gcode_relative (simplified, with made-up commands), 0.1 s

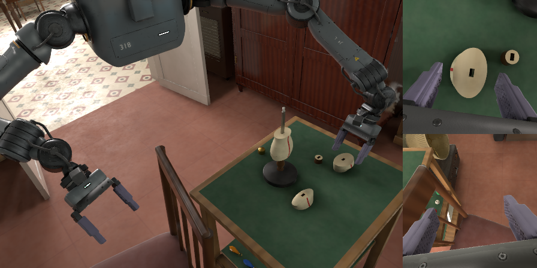R 531 -304 230, 67 30 -68, 41 -91 0, 94. L 577 435 59, 3 -46 -89, -100 -7 0, 77. Base. Camera 1032 -280 820, -71 31 -63, 49 86 -12

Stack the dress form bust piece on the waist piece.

T2 G91 G1 X0.8 Y-3.6 Z-10.5
